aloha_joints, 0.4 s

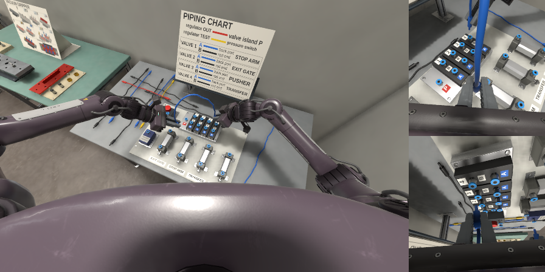R joints 23 33 -36 97 -52 -31 43, 537 -57 970, 42 50 -76, -81 58 -6, 11. L joints 70 59 -99 97 -31 21 -133, 488 125 988, 11 -74 -67, -99 -15 0, 11. Torso joints 872. Base. Head 0 62. Camera 120 1 1564, 47 0 -88, 0 -100 0
[1.221, 1.029, -1.722, 1.691, -0.547, 0.374, -2.320, 0.10, 0.410, 0.574, -0.631, 1.696, -0.902, -0.548, 0.752, 0.10, 0.872, 0.000, 0.000, 0.000, 0.001, 1.081]

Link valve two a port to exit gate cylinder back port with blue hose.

[1.212, 1.010, -1.757, 1.484, -0.575, 0.550, -2.464, 0.00, 0.440, 0.401, -0.728, 1.628, -0.818, -0.681, 0.783, 0.00, 0.872, 0.000, 0.000, 0.000, -0.001, 1.082]
